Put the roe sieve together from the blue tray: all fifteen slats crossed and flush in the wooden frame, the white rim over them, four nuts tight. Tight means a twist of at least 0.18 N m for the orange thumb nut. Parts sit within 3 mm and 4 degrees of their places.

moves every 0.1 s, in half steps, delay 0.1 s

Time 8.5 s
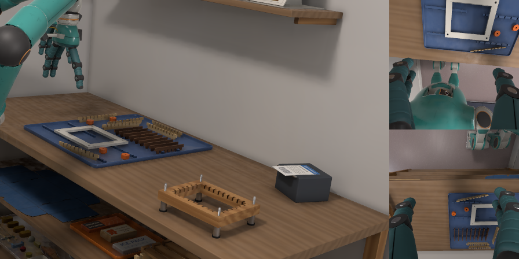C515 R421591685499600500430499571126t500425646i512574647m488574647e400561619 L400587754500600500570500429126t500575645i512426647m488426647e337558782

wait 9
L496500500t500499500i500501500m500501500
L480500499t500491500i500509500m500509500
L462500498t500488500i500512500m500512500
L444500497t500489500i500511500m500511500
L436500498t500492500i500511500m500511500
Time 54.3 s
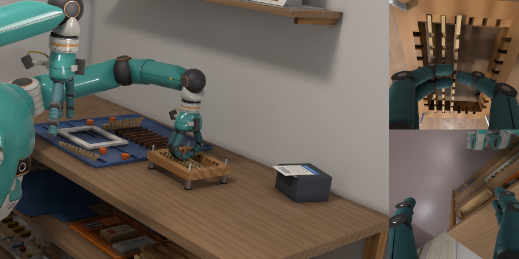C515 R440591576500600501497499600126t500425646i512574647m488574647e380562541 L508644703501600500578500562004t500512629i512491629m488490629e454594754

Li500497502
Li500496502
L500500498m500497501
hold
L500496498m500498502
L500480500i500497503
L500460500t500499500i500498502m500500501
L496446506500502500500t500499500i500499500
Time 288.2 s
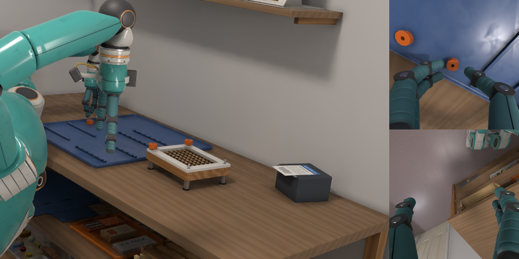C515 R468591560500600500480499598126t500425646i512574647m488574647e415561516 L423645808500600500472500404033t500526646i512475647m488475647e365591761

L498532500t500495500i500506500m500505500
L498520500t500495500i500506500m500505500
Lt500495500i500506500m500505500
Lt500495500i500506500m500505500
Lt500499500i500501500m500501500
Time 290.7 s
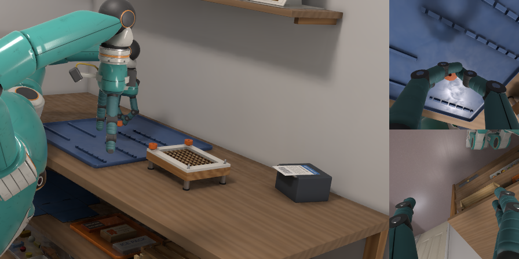C515 R468591560500600500480500598126t500425646i512574647m488574647e415561516 L457636760500600500592500462002t500511643i512504638m488478648e381591765

L563486412498426500500
L561486414498426500500
L561486414500426498500e590512493
L561488414500422500500e591504485
L559490416500420500500t500478489i500505498m500537482
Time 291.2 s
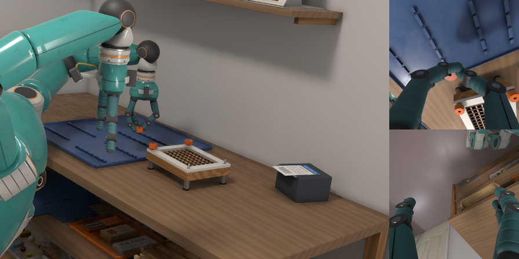C515 R468591560500600500480500598126t500425646i512574647m488574647e415561516 L473633736500600500595500530002t500511643i512504638m488478648e405596766

L557492419500424500500
L555494419500430500500
L557492419500434500500t500477488i500505497m500538481
L561494414500434498500
L563498412500432498500e583488441
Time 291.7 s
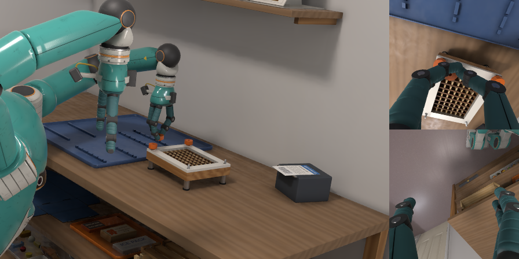C515 R468591560500600500480500598126t500425646i512574647m488574647e415561516 L489630713500600500556500583002t500511644i512505639m488478648e430596757

L563498410500428500500e572476436
L561498412500426500500e564468430
L561498412500426498500
L559498414500428498500
L557500419500432498500e548474421
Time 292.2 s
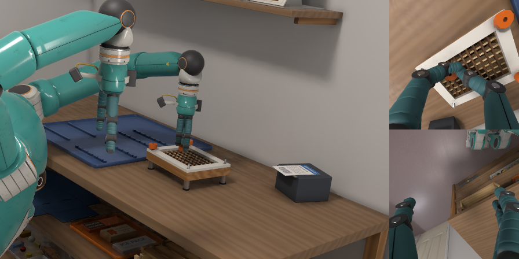C515 R468591560500600500480500598126t500425646i512574647m488574647e415561516 L506630689500600500491500600002t500511644i512505639m488478648e450590739

L545502439500448498500e530474438
L528502460500466498500
L513504481498482498500t500479490i500504498m500537481
Lt500485494i500500501m500533484
L500500500t500486495i500499501m500532485
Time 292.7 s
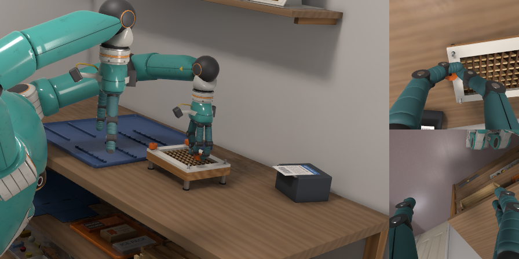C515 R468591560500600500480500598126t500425646i512574647m488574647e415561516 L515630676500600500456500590003t500511644i512505639m488478648e459586724

Li500499500
L498500498t500483493
L483500489
L469500478t500481491
L456498468
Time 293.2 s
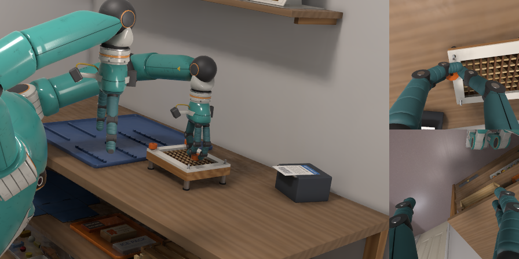C515 R468591560500600500480499598126t500425646i512574647m488574647e415561516 L513630675501600500457501590004t500513646i512505639m488480647e458586725

L450500463e490480503
L448504461e486464497
L450512463e473434488
L462528472t500480490i500501500m500531485e471430482
L475542483t500477488i500502499m500533484e479450481
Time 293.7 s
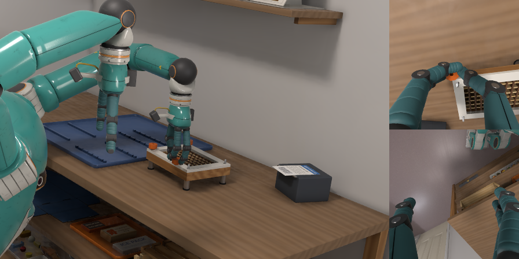C515 R468591560500600500480499598126t500425646i512574647m488574647e415561516 L499632665501600500457500590004t500513646i512505639m488480647e454578725

L485552491t500474486i500504498m500535482e491476486
L494554496t500473485i500505496m500536481e499488488
L496552498t500479489i500502499m500533484e503494488
L498546498t500485493i500497501m500528487e503496488
L498534498t500491497i500493504m500524491e503498490
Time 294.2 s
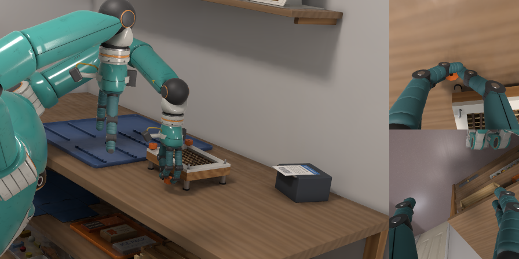C515 R468591560500600500480499598126t500425646i512574647m488574647e415561516 L496646663500600500457500590003t500513645i512505639m488480647e452570721

L500522500t500489496i500494503m500525490e504500494
L500516500t500485493i500497501m500527488e504502496
L498516500t500487494i500499500m500522491e504502496
L498510500t500495498m500508498
Lt500501500m500499500
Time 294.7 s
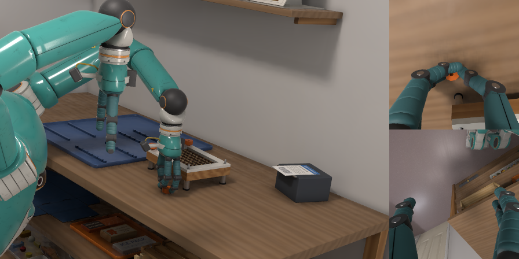C515 R468591560500600500480499598126t500425646i512574647m488574647e415561516 L496652663500600500457500590004t500514646i512505639m488480647e452570719

Lt500502500i500497501m500498500
Lt500504500i500496501m500497500
Lt500505500i500494501m500497500
Lt500512500i500476506m500489500
Lt500511500i500469507m500487499
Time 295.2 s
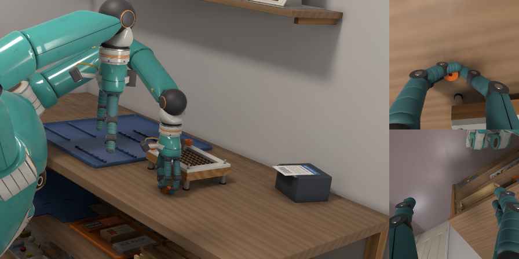C515 R468591560500600500480499598126t500425646i512574647m488574647e415561516 L496652663501600500457501590014t500519646i512502639m488475647e452570719

Li500464507
Li500484503m500499499
Li500496501m500505500
Li500503500m500508500
hold
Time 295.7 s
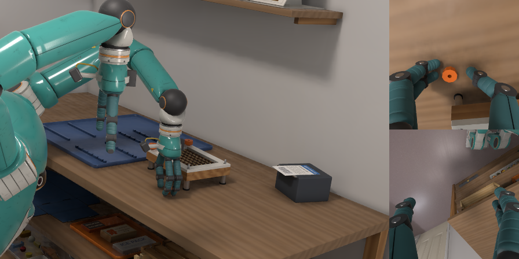C515 R468591560500600500480499598126t500425646i512574647m488574647e415561516 L496652663501600500457501590043t500529646i512470646m488468646e452570719

hold
hold
L506500500500506500500t500497500i500503500m500503500
L510500499500510500500t500493498i500504499m500504499
L510500499502512500500t500498500i500503500m500503500
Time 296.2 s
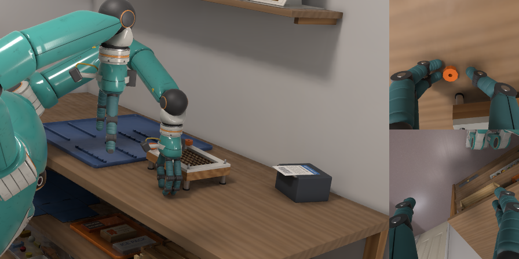C515 R468591560500600500480499598126t500425646i512574647m488574647e415561516 L497652663501600500459501591037t500527646i512473646m488473646e453570719

L510500499502510500500t500492498i500506499m500506499
L506500500500506500500t500502501i500500501m500500501
hold
L500500500t500504501
Lt500496500i500504500m500504500
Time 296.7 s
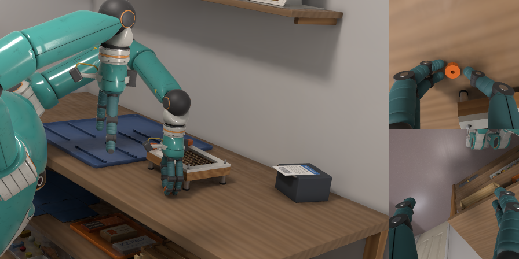C515 R468591560500600500480499598126t500425646i512574647m488574647e415561516 L499652663501600500465500594032t500525646i512476647m488476647e454571718

Li500505500m500506500
Lt500495500i500506500
Lt500495500i500505500m500506500
Lt500495500i500505500m500506500
Lt500495500i500506500m500506500
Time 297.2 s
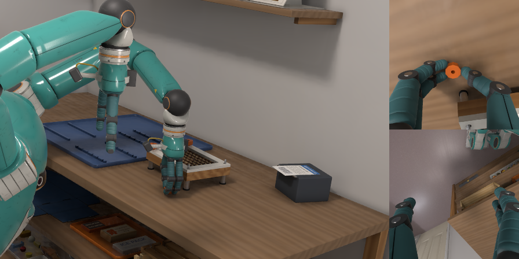C515 R468591560500600500480499598126t500425646i512574647m488574647e415561516 L499652663501600500465500594021t500519646i512482647m488482647e454571718

Lt500499499i500501499m500502499
Lt500487494i500510496m500511495
Lt500475487i500518492m500520491
Lt500467481i500525488m500526487
Lt500469483i500523489
hold
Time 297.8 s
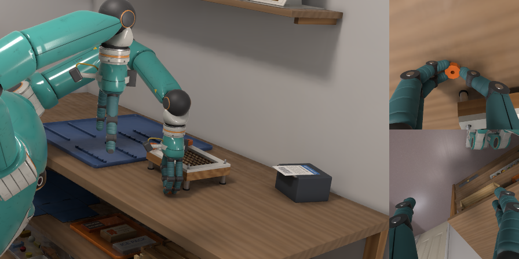C515 R468591560500600500480499598126t500425646i512574647m488574647e415561516 L499652663501600500465500594014t500516644i512485646m488484646e454571718

Lt500471484m500526488
hold
hold
L500480500
L500460500
L500448500
